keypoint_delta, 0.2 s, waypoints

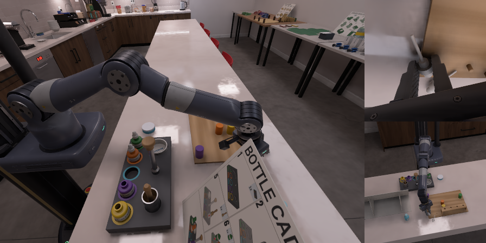R 232 484 382, 30 94 16, -48 0 88, 21. Base. Camera 508, -3 63 77, 100 4 0

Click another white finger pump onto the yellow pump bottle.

R495499503490500518508500482 B500500500
